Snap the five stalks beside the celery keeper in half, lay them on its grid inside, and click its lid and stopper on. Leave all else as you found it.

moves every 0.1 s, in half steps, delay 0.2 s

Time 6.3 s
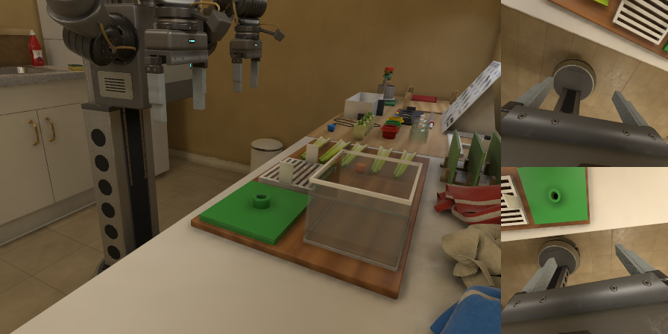C520 R476526391500600500464500407110e416433398 L501527489500600500464500407110e512432548

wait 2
Re502496497 Le504498498
Re504492493 L500502500e506494494
R500502500e506488490 Le508490491
Re507486488 Le509488489
Re508484486 Le512486488
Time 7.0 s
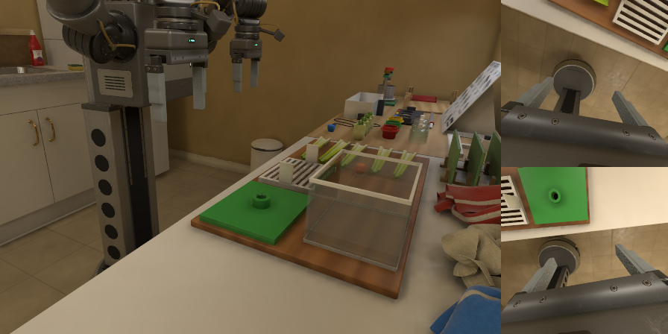C520 R476525391500600500464500407110e416432397 L501528489500600500464500407110e512432548

Re509482484 Le513484487
Re512480484 Le514484485
Re514478485 Le513482482
Re514478485 Le513482482
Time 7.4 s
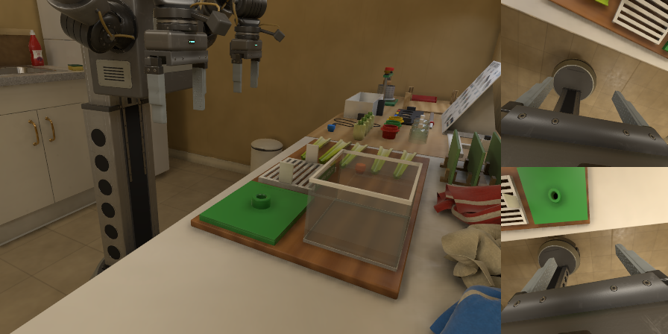C520 R476526391500600500464500407110e418429395 L501528489500600500464500407110e514429545

Re514478485 Le512482484
Re514480485 Le512484484
Re514480485 Le512484484
Re513482487 Le511486486
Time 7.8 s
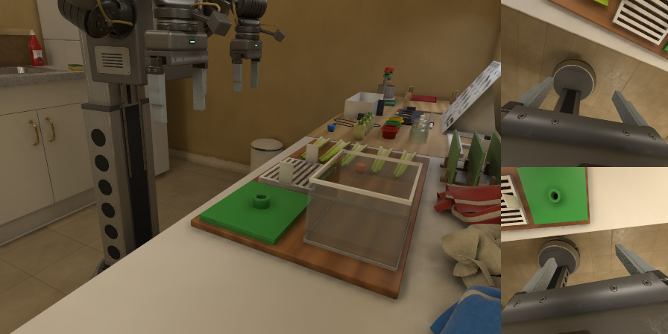C520 R476526391500600500464500407110e421425392 L501528489500600500464500407110e517425542

R502498501e512484491 Le507488488
Re509486493 L499498502e505490491
Re506490494 Le504492493
R499498502
